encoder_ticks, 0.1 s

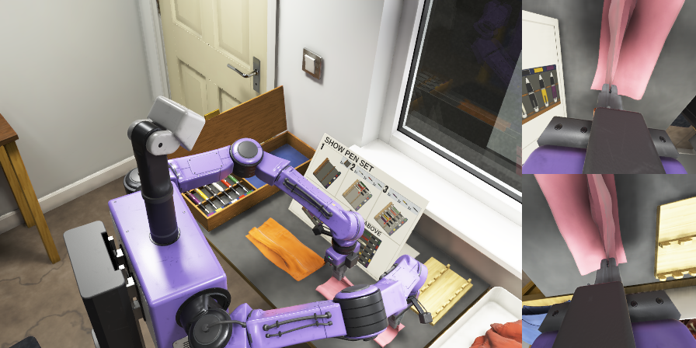R joints 114 27 35 80 -38 -65 -54, 578 -236 40, 0 0 -100, 97 23 0, 2. L joints 93 4 70 69 -54 -86 11, 531 -33 40, -1 0 -100, -97 -23 1, 2. Torso joints 726. Base. Camera -117 -810 1309, 34 67 -66, 89 -45 0
3341,2359,2451,2959,1616,1309,1431,2,3104,2095,2841,2836,1428,1072,2174,2,726,0,0,2048

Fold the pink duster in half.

3320,2368,2447,2976,1576,1344,1438,2,3078,2094,2834,2848,1389,1097,2185,4,725,0,0,2048
